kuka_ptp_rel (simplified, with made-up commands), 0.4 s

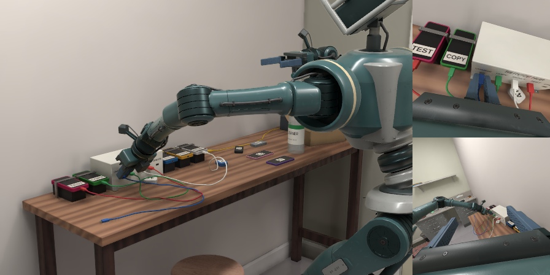R joints 34 26 -5 132 -97 68 -6, 409 -73 372, 38 92 -7, 92 -38 -5, 110. L joints 90 57 -116 82 -125 27 54, 632 390 56, 70 0 -71, 1 -100 0, 13. Torso joints 274. Base. Camera -686 1433 599, 66 -71 -25, -73 -68 0

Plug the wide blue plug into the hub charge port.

R: PTP_REL {A1 0.00, A2 -0.03, A3 -0.05, A4 -0.20, A5 0.02, A6 -0.02, A7 -0.14}
L: PTP_REL {A1 -0.86, A2 -1.77, A3 0.81, A4 -2.78, A5 -0.28, A6 -1.17, A7 0.26}
L: GRIP(0.0)
SET_base({forward -0.3, left 0.0, turn_left 0.05})
